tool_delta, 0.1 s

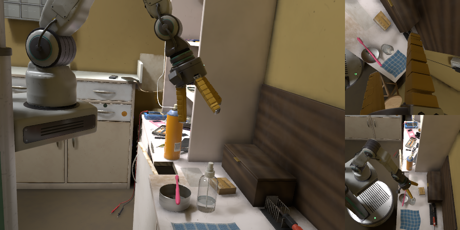R 107 177 777, 49 87 -9, 85 -50 -16, 101. Camera 456, 2 24 97, 100 -8 0

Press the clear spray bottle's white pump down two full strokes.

done
